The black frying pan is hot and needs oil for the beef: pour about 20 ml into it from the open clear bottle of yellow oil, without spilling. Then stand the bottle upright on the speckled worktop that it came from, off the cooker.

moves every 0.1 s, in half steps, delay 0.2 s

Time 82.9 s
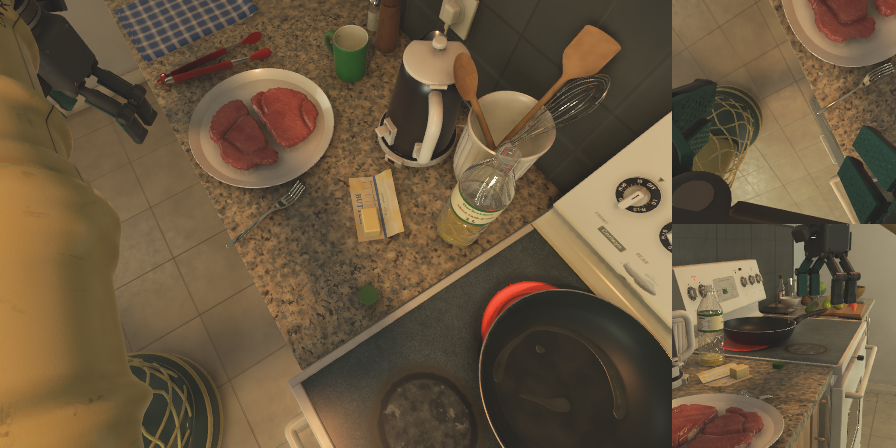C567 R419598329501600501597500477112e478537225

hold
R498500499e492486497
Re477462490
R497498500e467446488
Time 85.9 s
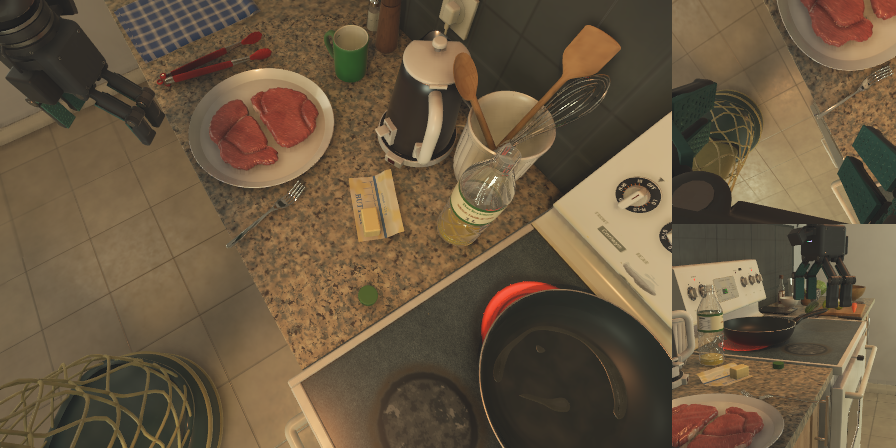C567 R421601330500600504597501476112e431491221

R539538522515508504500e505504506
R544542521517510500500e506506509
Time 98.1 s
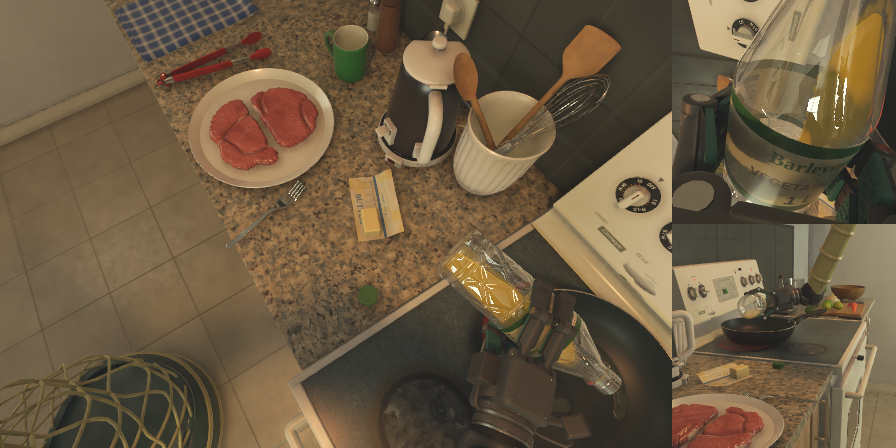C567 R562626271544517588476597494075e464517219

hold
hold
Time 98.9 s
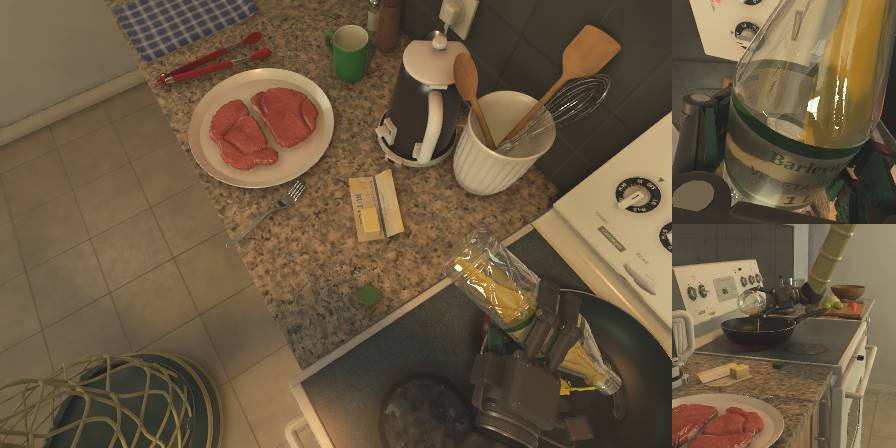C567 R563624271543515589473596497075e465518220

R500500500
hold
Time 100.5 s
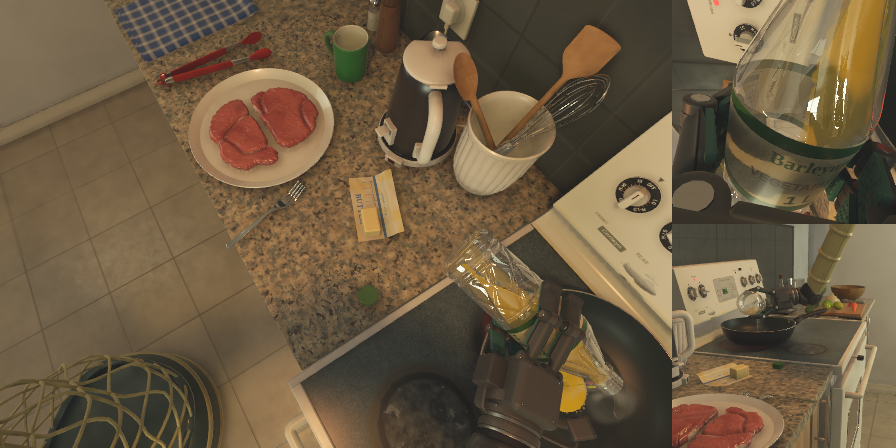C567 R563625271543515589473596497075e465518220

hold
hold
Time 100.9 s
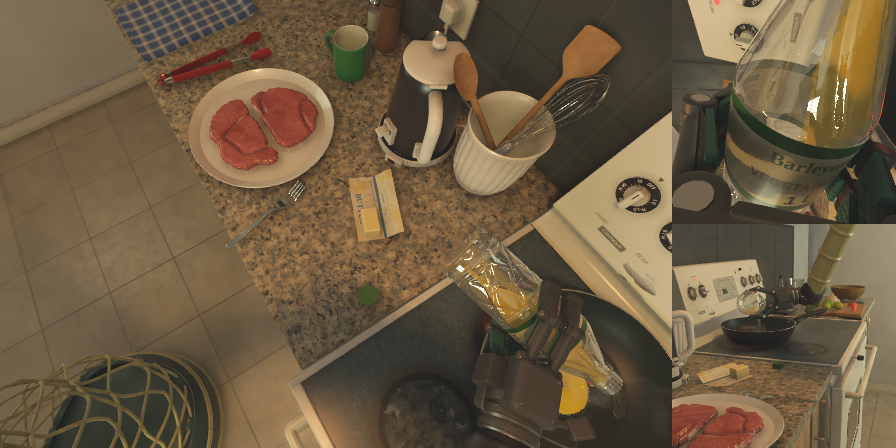C567 R563625271543515589473596497075e465518220

hold
hold
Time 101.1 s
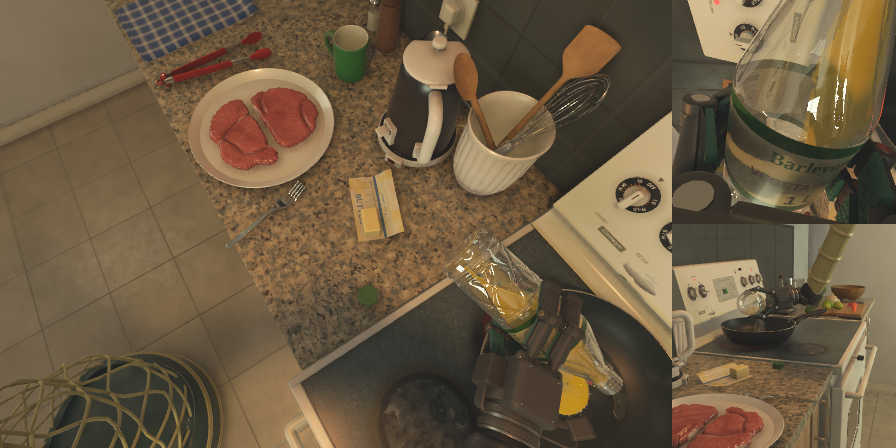C567 R563625271543515589473596497075e466519220

hold
hold
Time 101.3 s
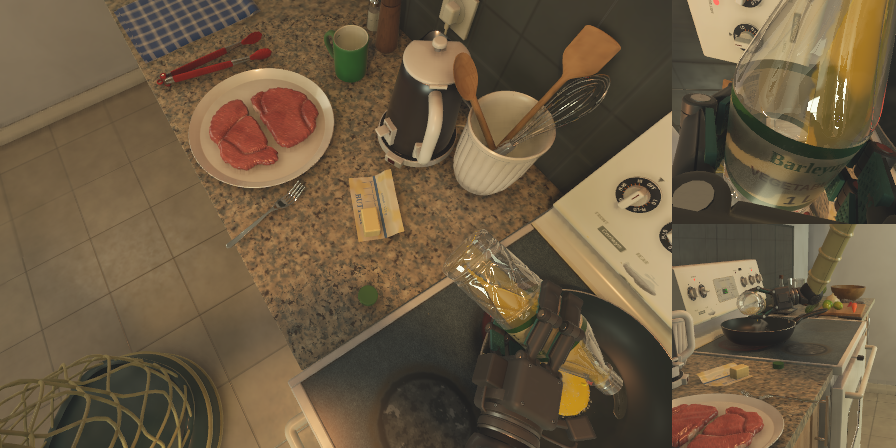C567 R563625271543515589473596497075e466519220

hold
R497498500498500499500
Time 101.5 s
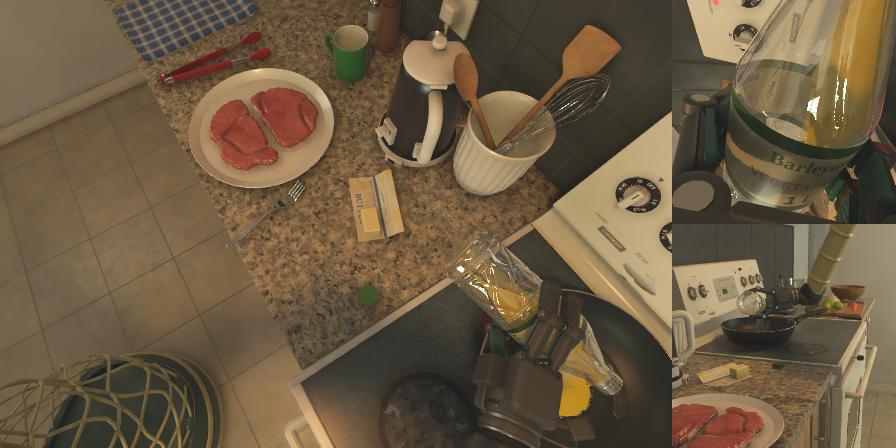C567 R564625271543515589473596497075e466519220

R496494505495500494500e497504538
R495488514489500484500e487504570
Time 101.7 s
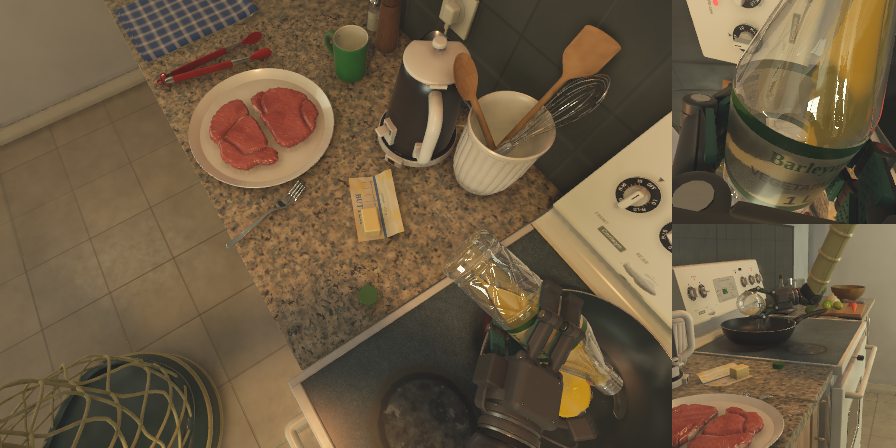C567 R564625271543515589473596497075e466519220

R494486525482500477500e482502571
R490484530480500473500e481500558
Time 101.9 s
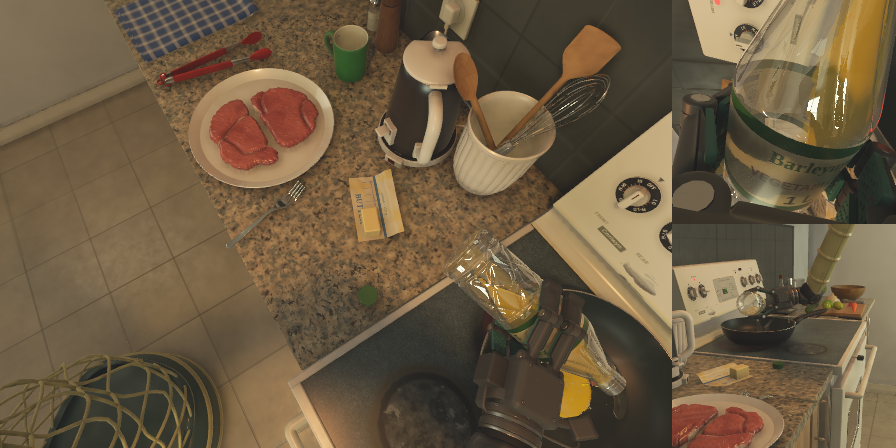C567 R564625272544516588478597493075e464518228

R487480530480500470500
R486482535480500470500
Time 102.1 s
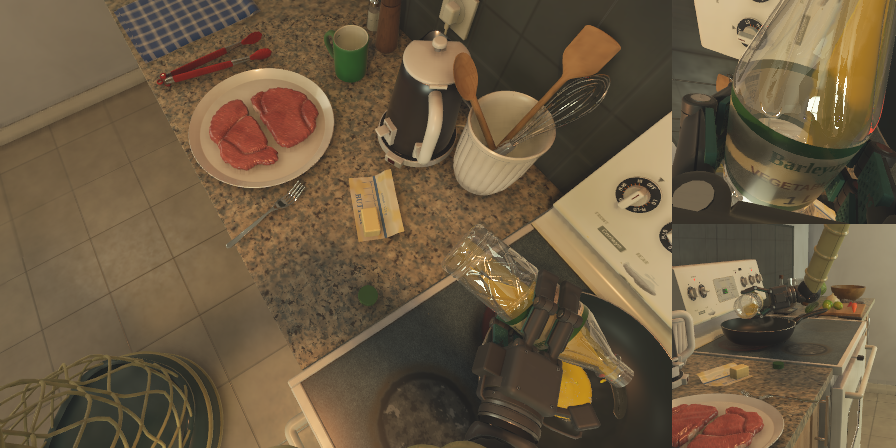C567 R564623275545519587487598486075e460517235

R487488540477500470500
R492490541477500470500
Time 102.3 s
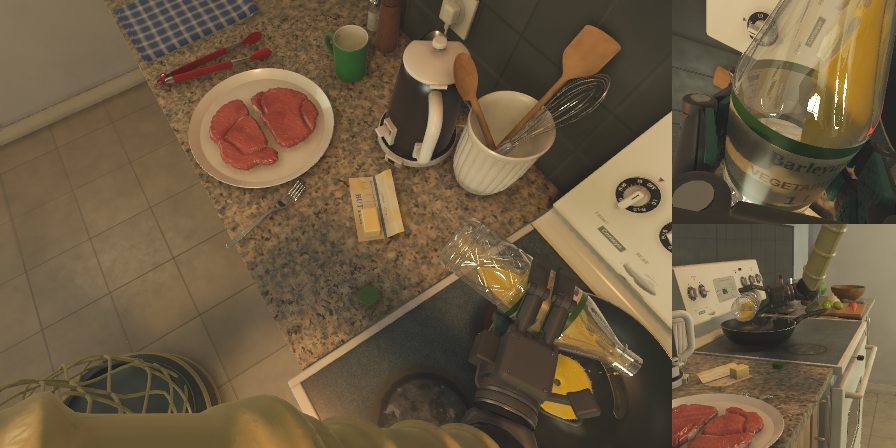C567 R563622277547519586496598480075e459516238

R493492540478500469500
R494496538480498470500
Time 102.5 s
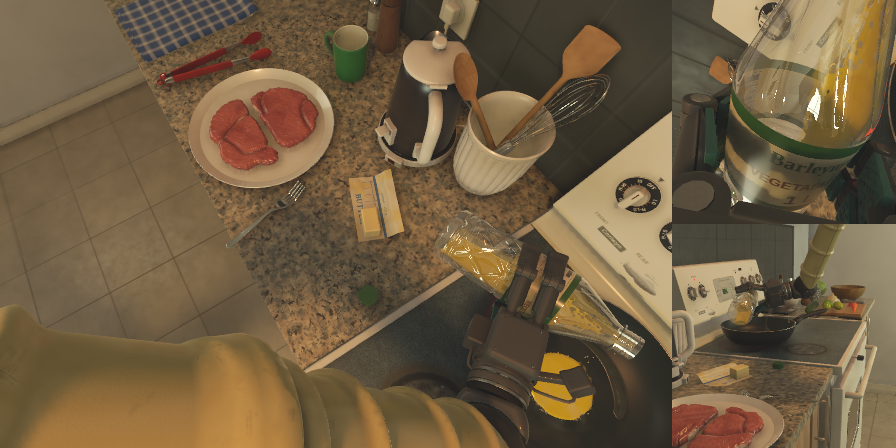C567 R562620283550522584509595470075e453515247

R497500540479498472500e492514541
R502504541479498472500e486512542
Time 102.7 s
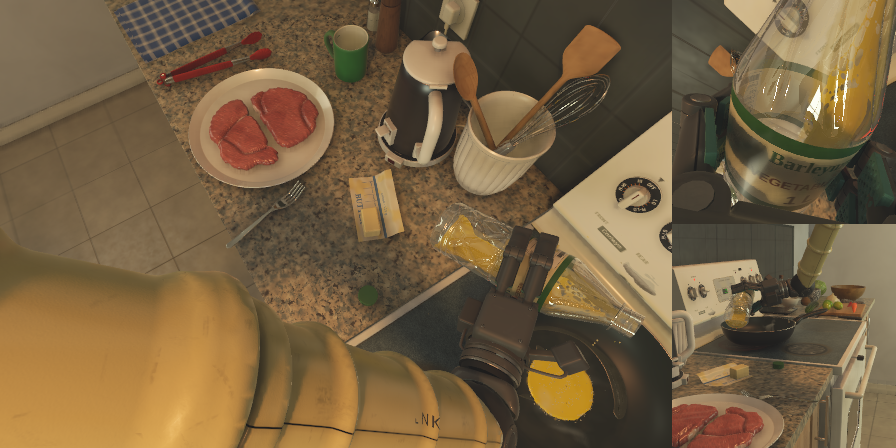C567 R561619286551522583518592464075e452515250

R503508540478498473500
R499508542479498472500
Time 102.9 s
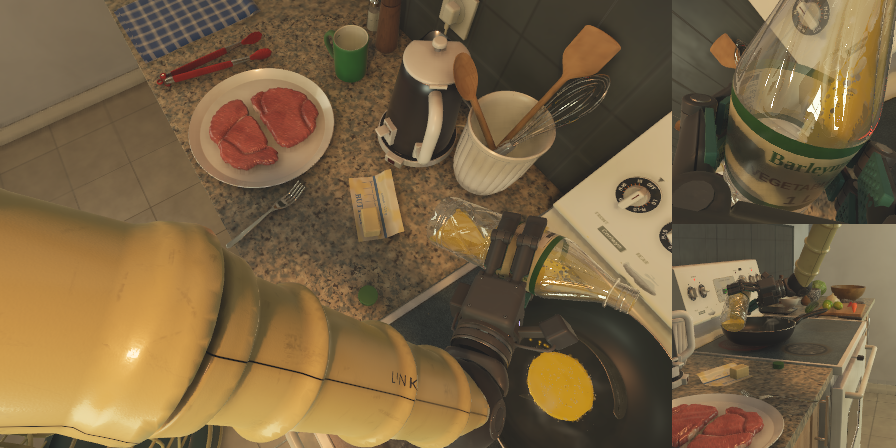C567 R560619292554523581531584455075e449517258

R491500546477498470500
R486498542477498470500
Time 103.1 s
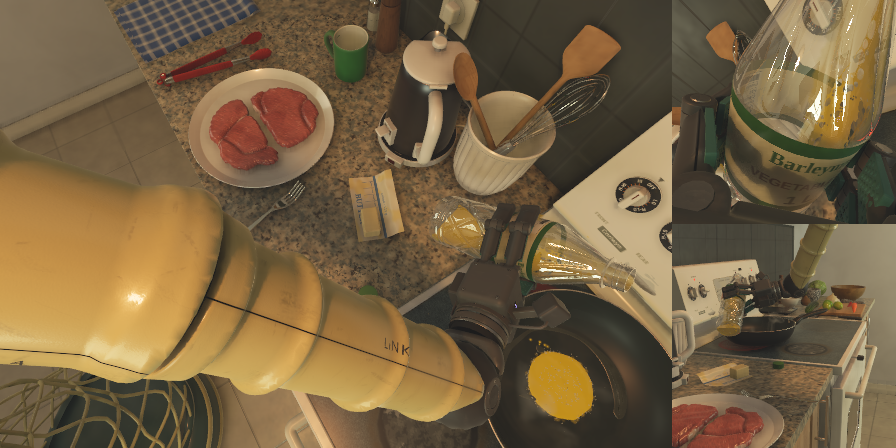C567 R561620295555524580537579451075e448518261

R486500542477498470500
R487506540479496472500
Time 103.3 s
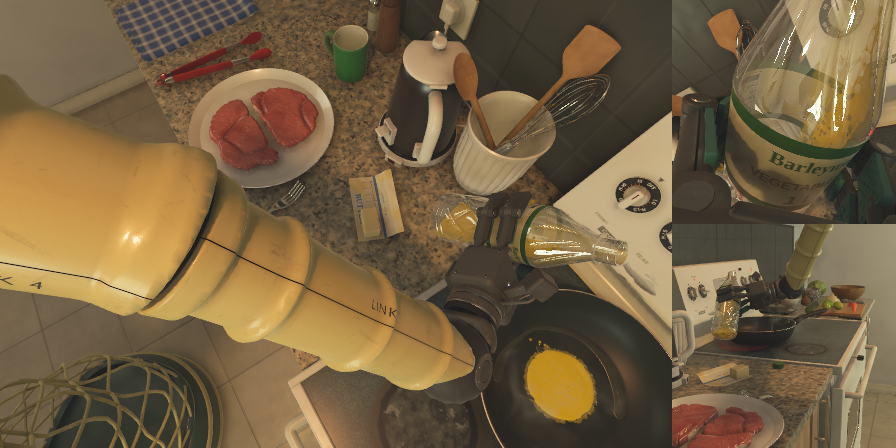C567 R561621300557525578546569445075e444520269

R493512540479496472500
R498518536476496472500e470546570
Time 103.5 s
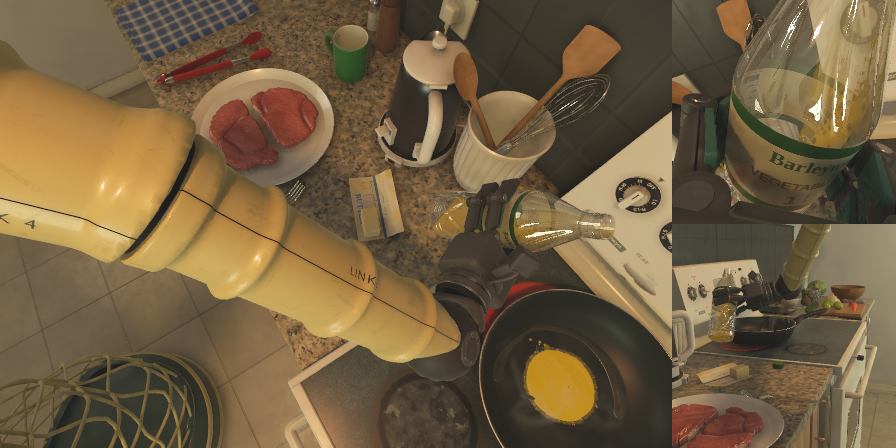C567 R558621306559525577556556439075e438524279

R500524533476498472500e467550570
R493520532478496473500e468550563
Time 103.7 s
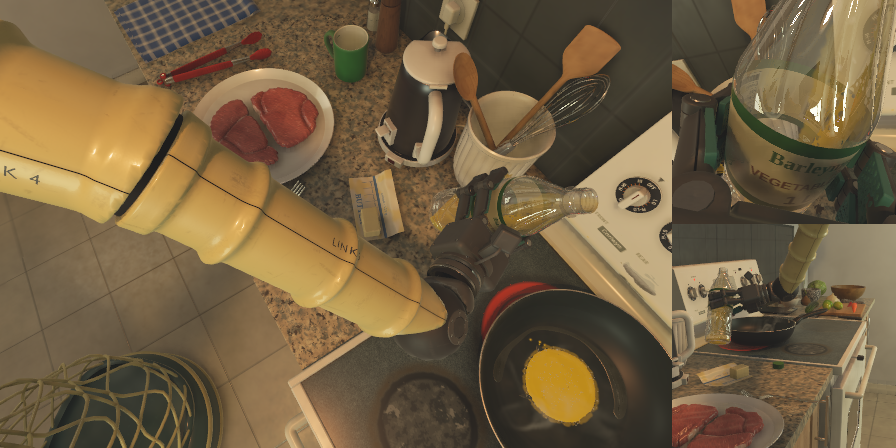C567 R559623310560526575562544435075e435529287

R491520528478496473500
R492522524478496473500
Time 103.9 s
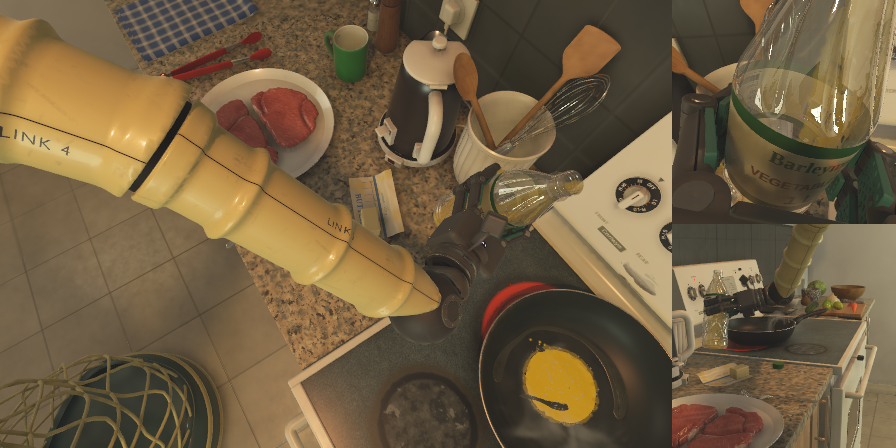C567 R559626313562526574567532433075e432535294

R496526519481498476500
R498528516484498481500
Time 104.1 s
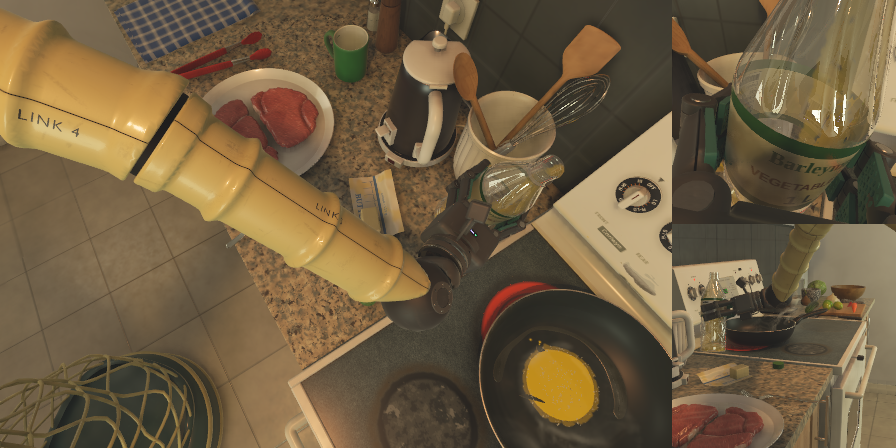C567 R558628316563526573571519432075e429541300

R497524510486498485500
R496522505490498487500
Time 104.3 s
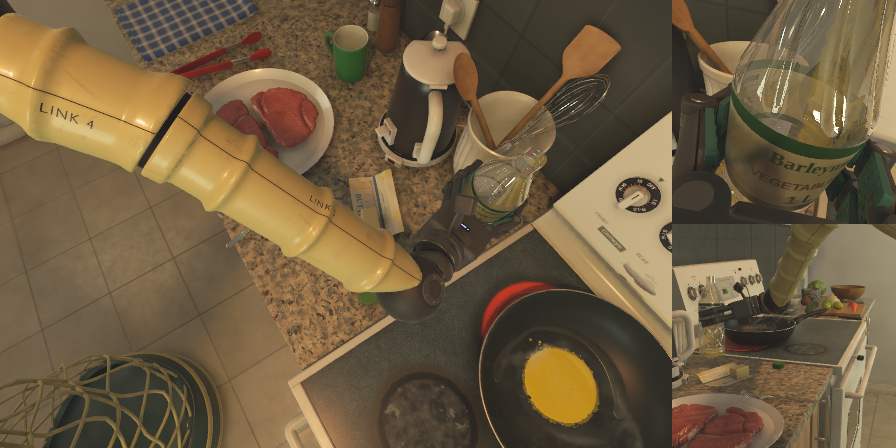C567 R558632318565526572572509431075e427546304

R496520502493498492500
R498518503495500496500
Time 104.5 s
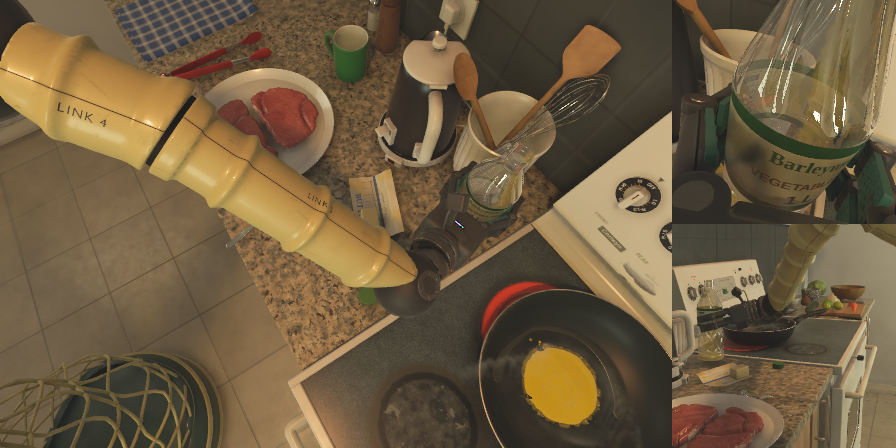C567 R558634318565526571573503432075e426549307

hold
hold
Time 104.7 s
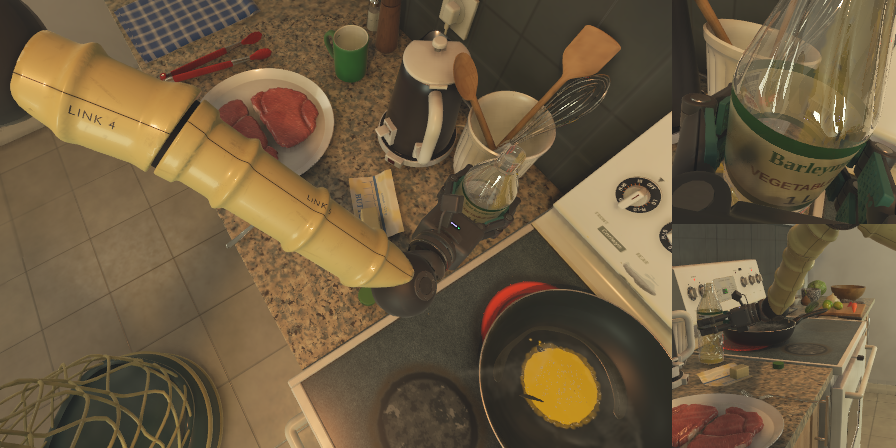C567 R557636319566526571573500432075e426551308

R498500499
hold
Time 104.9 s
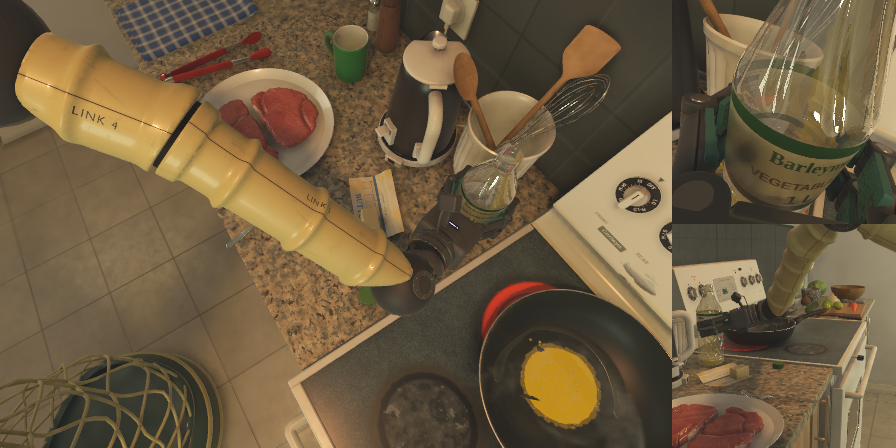C567 R557636319566526570573500432075e426552308

R498500499500500500500
hold
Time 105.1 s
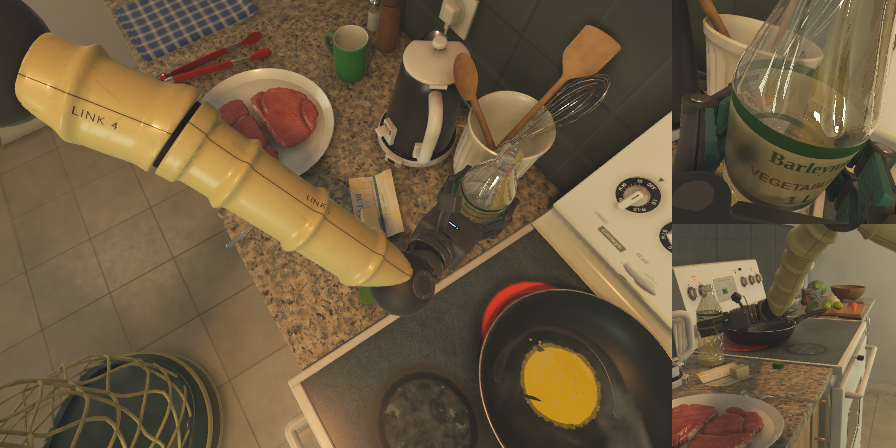C567 R557636319566526571573500432075e426552308

R500500500500500500537
hold
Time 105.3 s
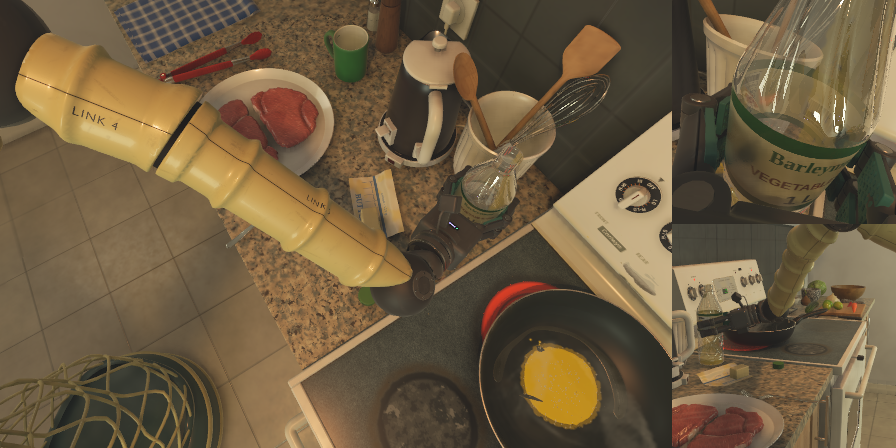C567 R557636319566526571573500432075e426552308

hold
hold
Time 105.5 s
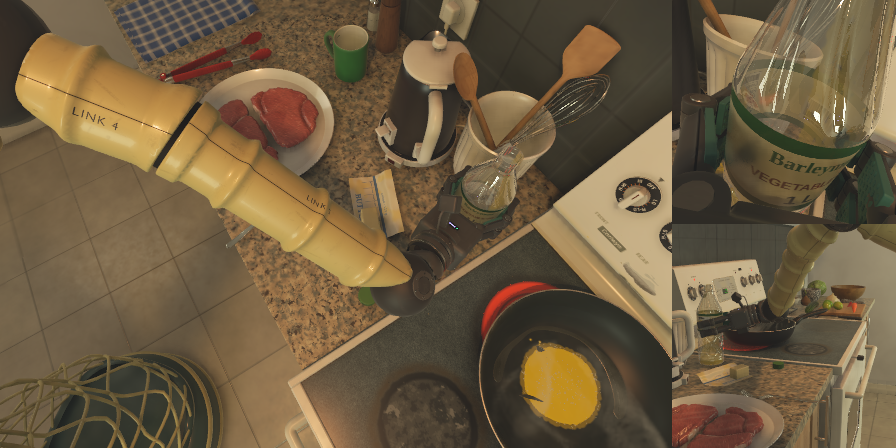C567 R557637319566526571573500432080e426552308

hold
hold
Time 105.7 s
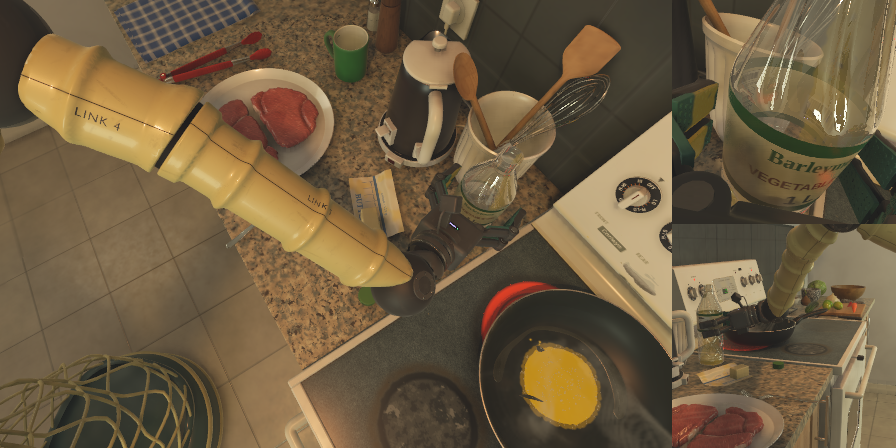C567 R558637319566526571573500432112e426552308

R494498495
R487498488e492498504
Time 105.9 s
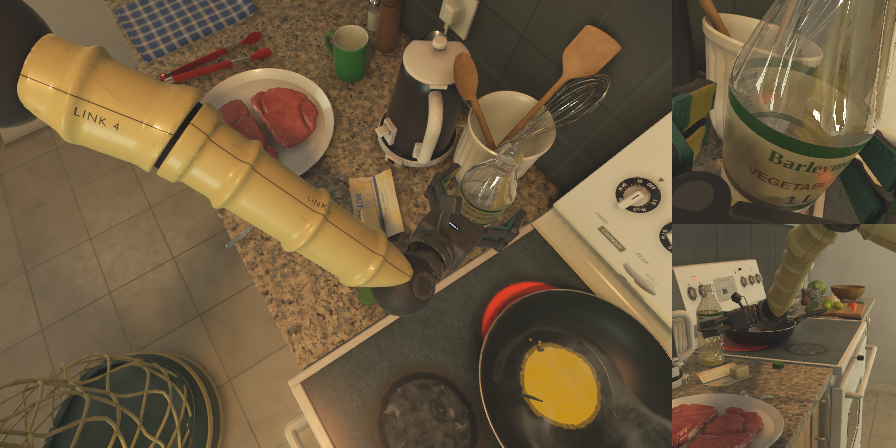C567 R557637319566526571573500432112e426552308

R477496478e489496504
R465494466e486488502
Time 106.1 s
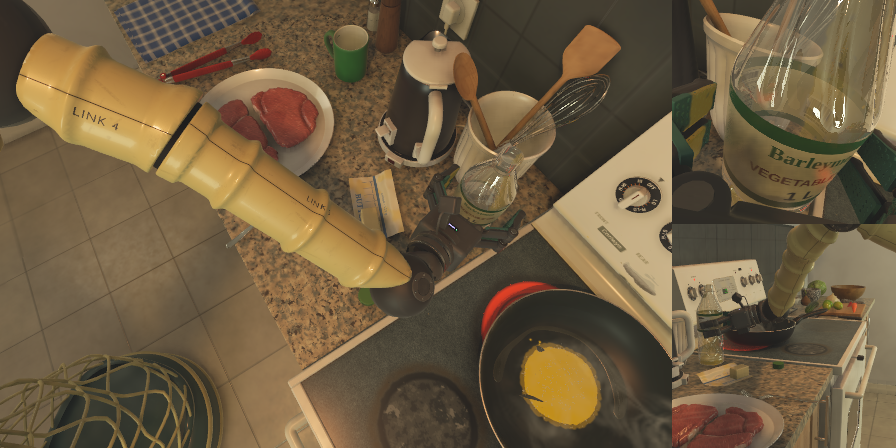C567 R556637317566526571573500432112e426552308

R456488455e484480498
R449480444e481472496
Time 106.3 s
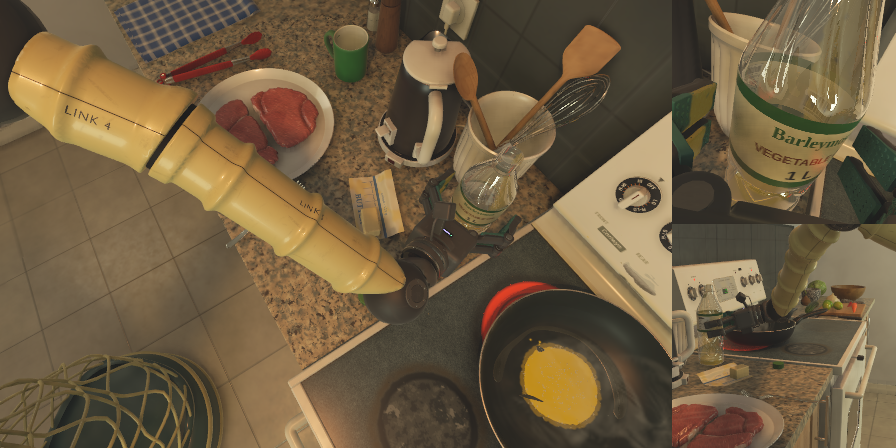C567 R553636314566526571573500432112e424550308

R451474446
R458468456
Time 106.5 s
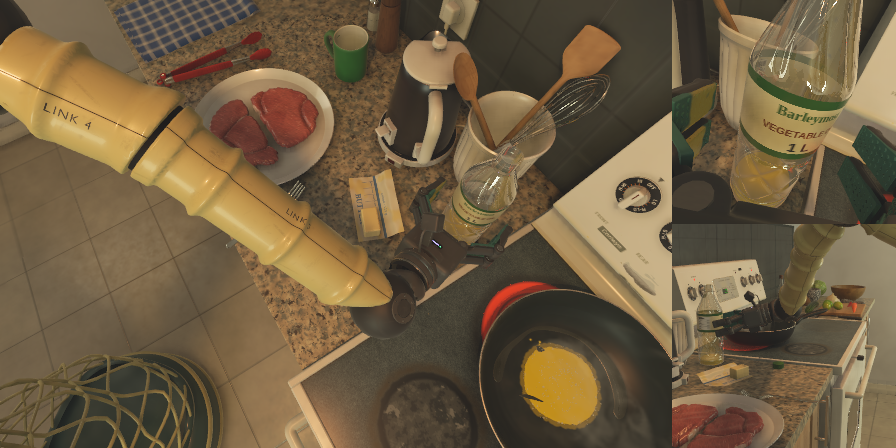C567 R549635310566526570573500432112e423549308

R470470470
R480476480
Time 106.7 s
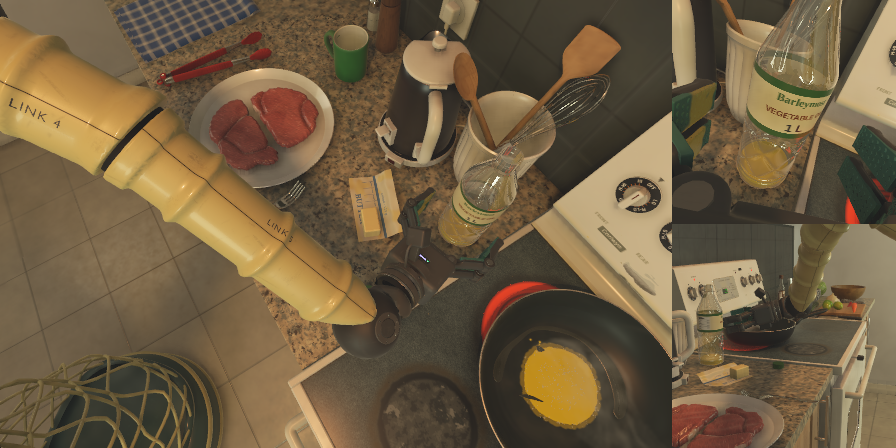C567 R543631303566526571573500432112e420544307

R490484490
R496494495
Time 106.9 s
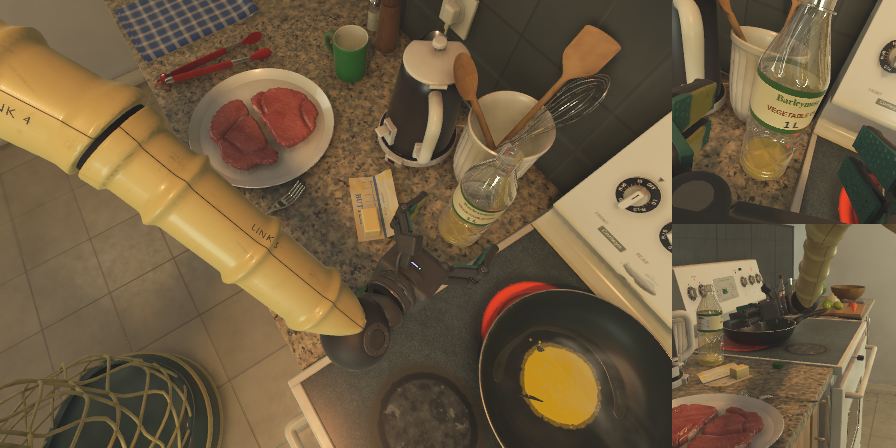C567 R541629301566526571573500432112e418541306

R498498499
hold
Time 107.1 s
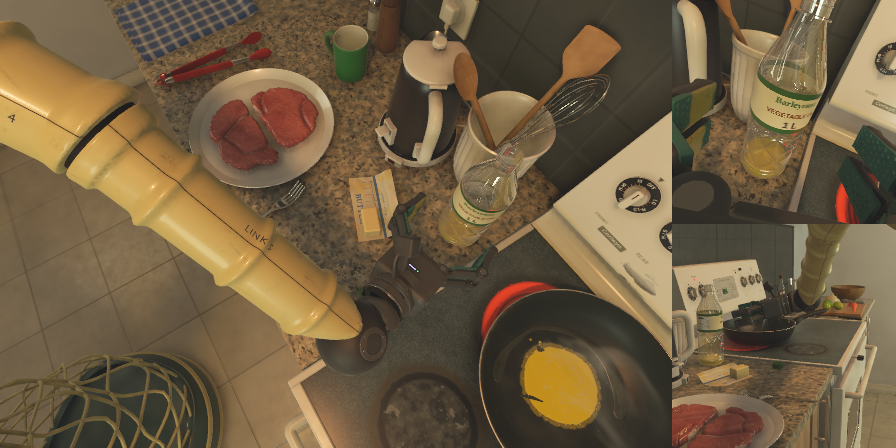C567 R540628300566526571573500432112e418541306

hold
hold
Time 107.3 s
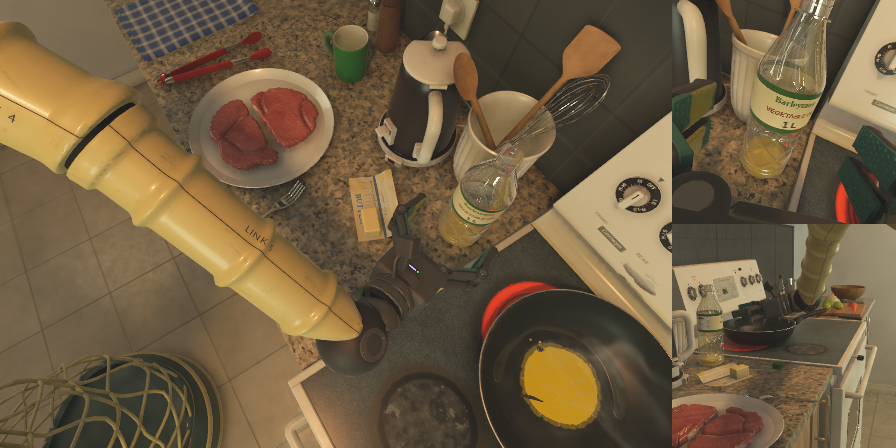C567 R540628300566526571573500432112e418541306

hold
R499498502
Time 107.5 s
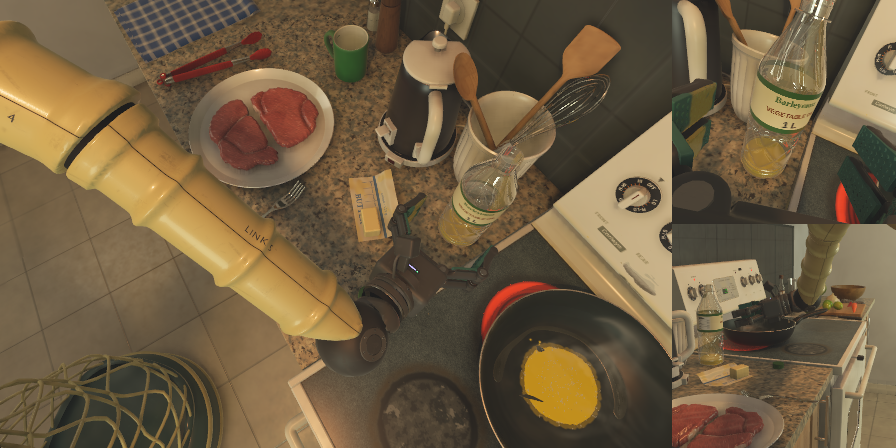C567 R540628300566526571573500432112e418541306

hold
hold
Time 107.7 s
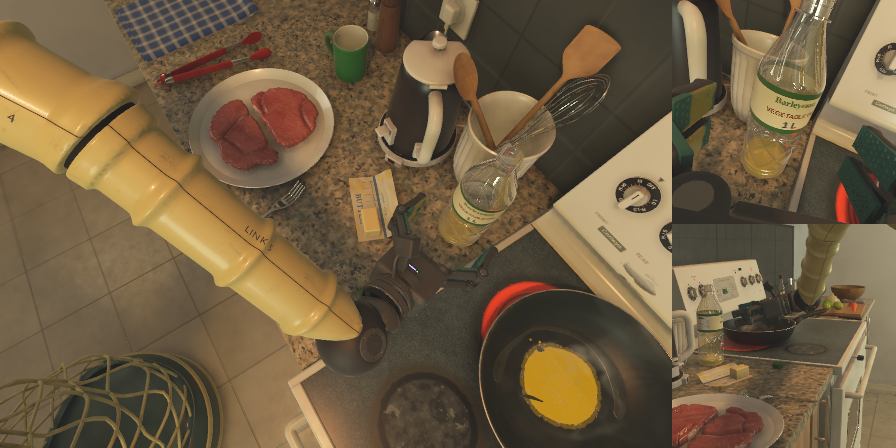C567 R540628300566526571573500432112e418541306

R498498499
hold
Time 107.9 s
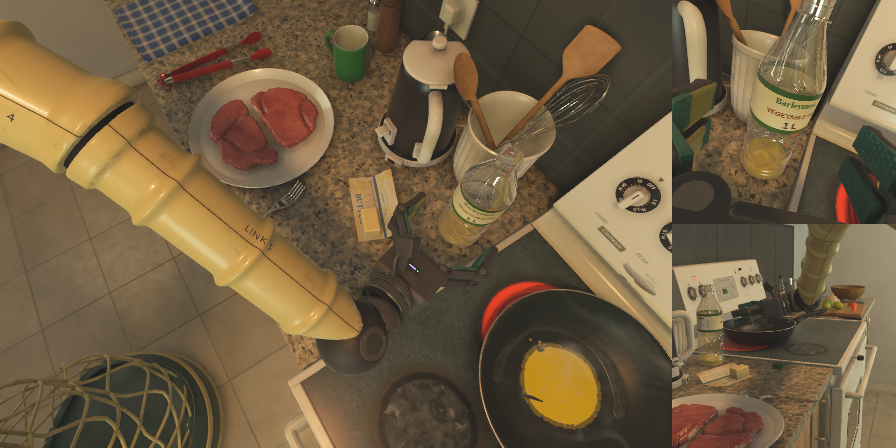C567 R540628301566526571573500432112e418540306

hold
hold
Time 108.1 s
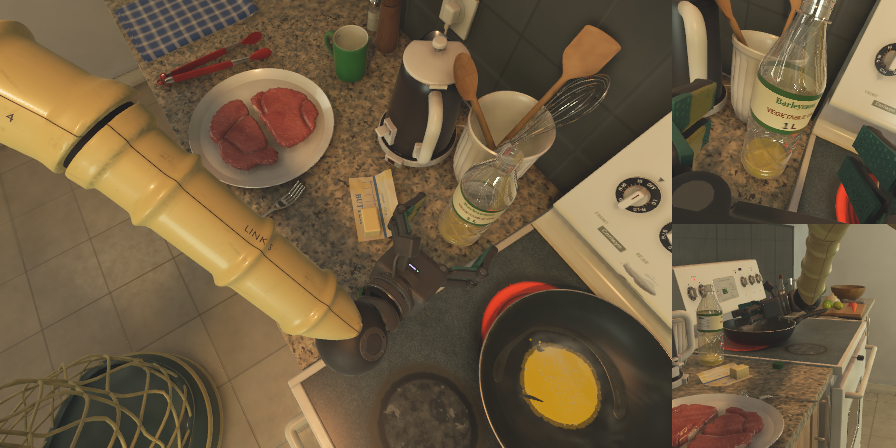C567 R540628300566526571573500432112e418540306

hold
hold
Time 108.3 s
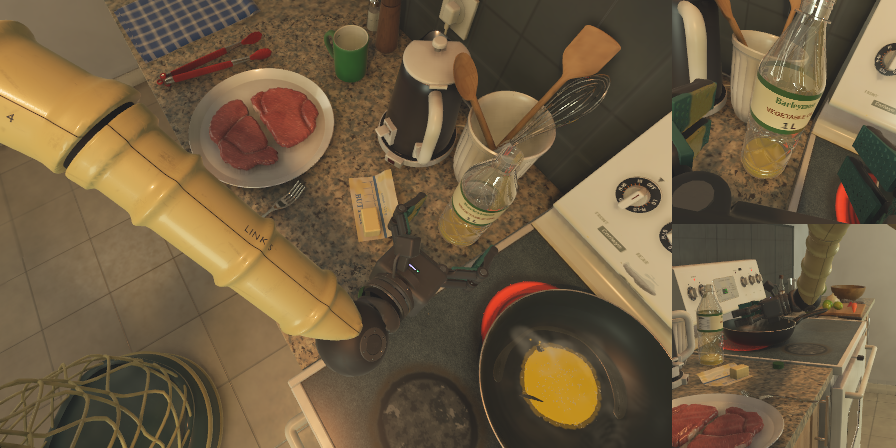C567 R540628300566526571573500432112e418540306

hold
hold
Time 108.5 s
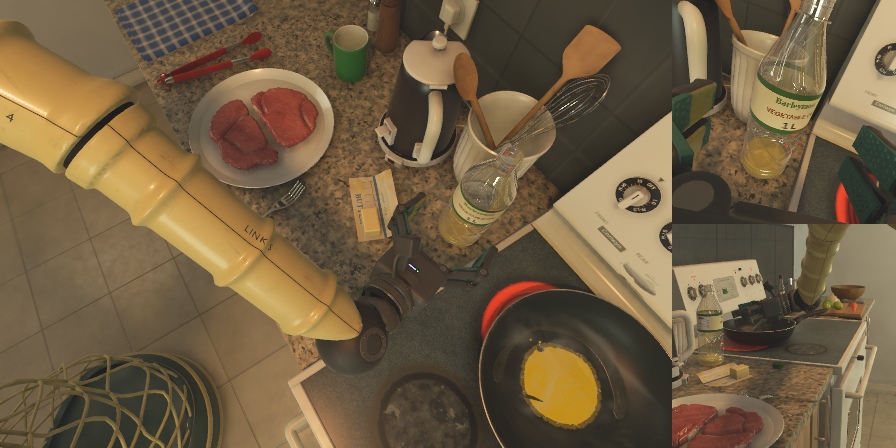C567 R540628300566526571573500432112e418540306

hold
hold
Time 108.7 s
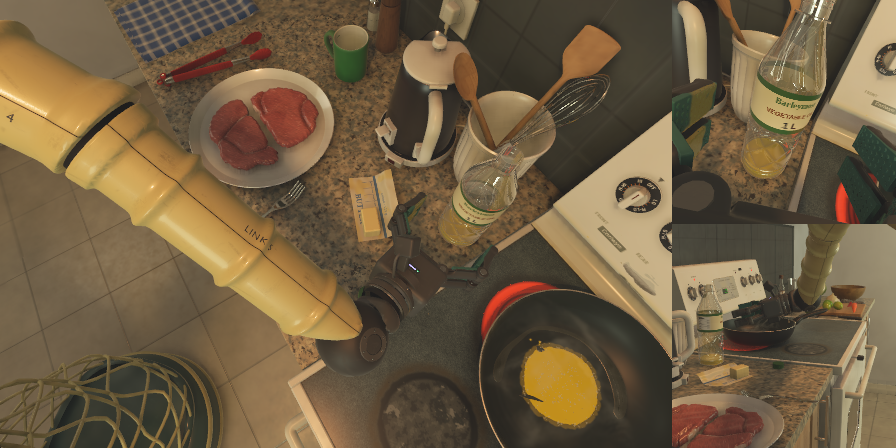C567 R540628300566526571573500432112e418540306

hold
hold
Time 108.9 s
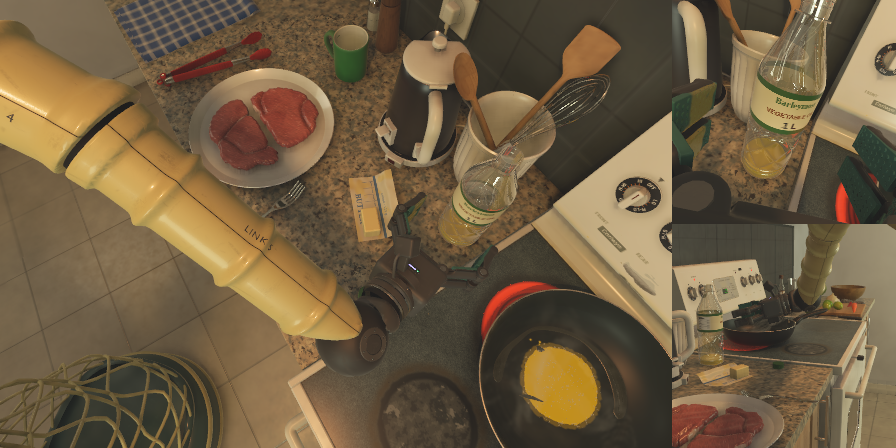C567 R540628300566526571573500432112e418540306

hold
hold
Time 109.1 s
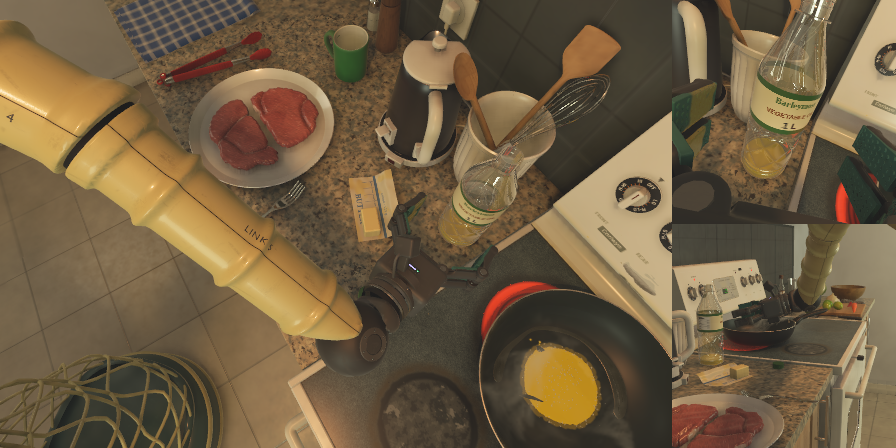C567 R540628300566526571573500432112e418540306

hold
hold
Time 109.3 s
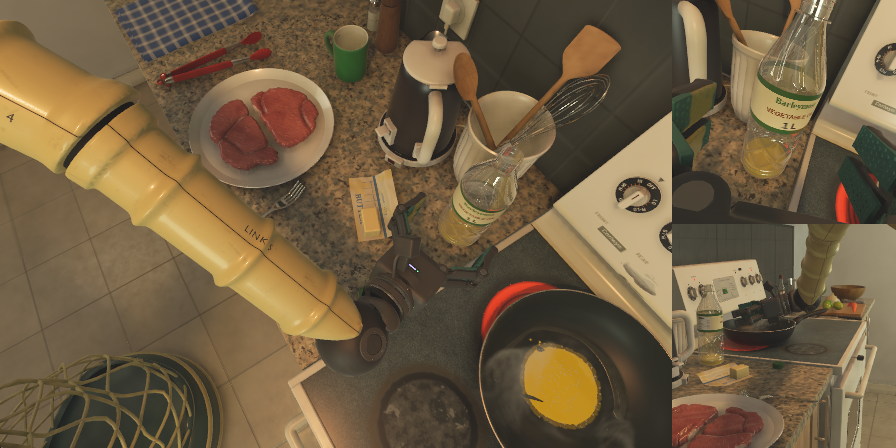C567 R540628300566526571573500432112e418540306

done
